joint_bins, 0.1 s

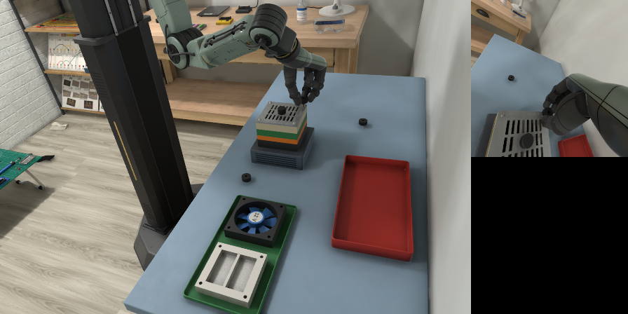R joints 16 14 101 38 -106 -70, 551 -4 158, 0 0 -100, 38 93 0, 15, tips 19 40 148, 30 74 149, 7 75 149, -14 52 67. Torso joints 770. Camera 876 -818 623, -46 66 -60, 86 50 -12

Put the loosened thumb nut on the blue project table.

128 128 129 128 127 129 1 128 128 128 128 128 128 128 128 128 128 128 128 128
